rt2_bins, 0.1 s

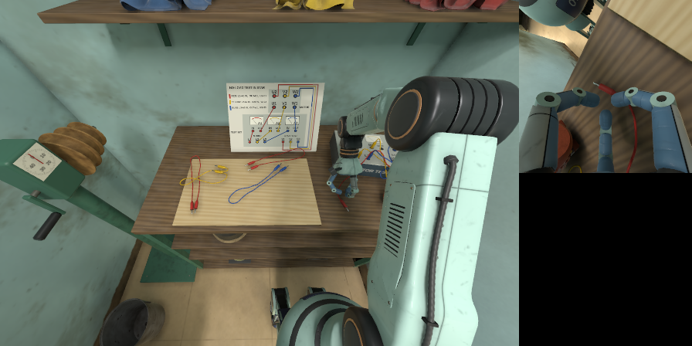R 378 -119 945, -56 -6 -83, 83 5 -56, 19, tips 0 -18 132, 15 9 133, -15 9 132. Base. Camera 47 209 1521, 60 -1 -80, -1 -100 0

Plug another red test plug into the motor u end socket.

0 128 128 127 128 128 129 221 128 128 128 128 128 128 128 128 128 128 128 128
